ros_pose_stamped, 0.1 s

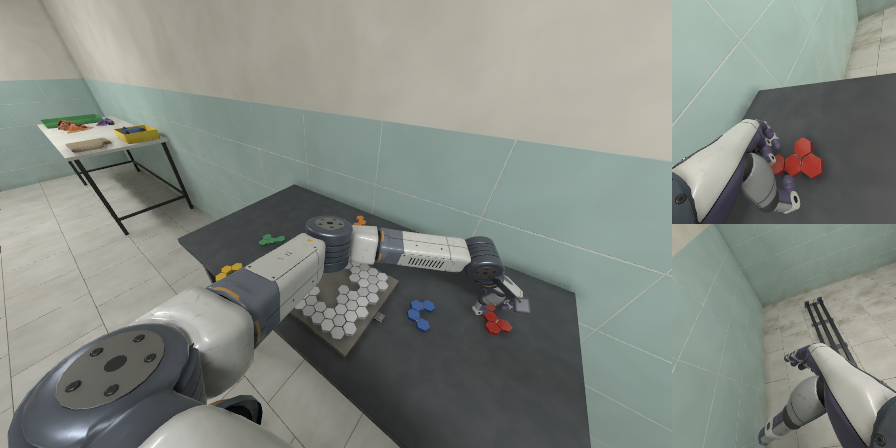R 369 -506 289, 77 -7 -64, -35 -87 -33, 96, tips 15 -12 123, 21 106 124, 4 106 125, -13 107 122, -28 104 102. L 641 -64 24, 0 0 -100, -73 68 0, 25, tips 16 -19 106, 16 -74 107, 6 -44 75, -10 -40 66, -22 -39 60. Base. Head 37 35. Camera 120 53 551, 65 49 -58, 60 -80 0
right_pose: {position: {x: 0.3687, y: -0.5059, z: 0.2889}, orientation: {x: -0.873, y: 0.238, z: -0.418, w: 0.077}}
right_gripper: {position: 0.0960}
right_thumb: {thumb_x: 0.0149, thumb_y: -0.0120, thumb_z: 0.1231}
right_index: {index_x: 0.0211, index_y: 0.1056, index_z: 0.1242}
right_middle: {middle_x: 0.0039, middle_y: 0.1063, middle_z: 0.1253}
right_ring: {ring_x: -0.0126, ring_y: 0.1067, ring_z: 0.1216}
right_little: {little_x: -0.0281, little_y: 0.1044, little_z: 0.1022}
left_pose: {position: {x: 0.6406, y: -0.0643, z: 0.0241}, orientation: {x: 0.397, y: -0.918, z: 0.001, w: 0.001}}
left_gripper: {position: 0.0247}
left_thumb: {thumb_x: 0.0163, thumb_y: -0.0194, thumb_z: 0.1064}
left_index: {index_x: 0.0165, index_y: -0.0743, index_z: 0.1073}
left_middle: {middle_x: 0.0062, middle_y: -0.0439, middle_z: 0.0746}
left_ring: {ring_x: -0.0100, ring_y: -0.0401, ring_z: 0.0661}
left_little: {little_x: -0.0216, little_y: -0.0392, little_z: 0.0598}
base: {forward: 0.0000, left: 0.0000, turn_left: 0.000}
head: {pan: 0.648, tilt: 0.619}

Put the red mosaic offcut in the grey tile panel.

right_pose: {position: {x: 0.3689, y: -0.5059, z: 0.2889}, orientation: {x: -0.873, y: 0.238, z: -0.419, w: 0.077}}
left_pose: {position: {x: 0.6398, y: -0.0649, z: 0.0211}, orientation: {x: 0.398, y: -0.917, z: 0.001, w: 0.001}}
left_gripper: {position: 0.0249}
left_index: {index_x: 0.0164, index_y: -0.0744, index_z: 0.1070}
left_middle: {middle_x: 0.0062, middle_y: -0.0435, middle_z: 0.0746}
left_ring: {ring_x: -0.0101, ring_y: -0.0401, ring_z: 0.0659}
left_little: {little_x: -0.0214, little_y: -0.0393, little_z: 0.0597}
base: {forward: 0.0000, left: -0.0001, turn_left: 0.000}
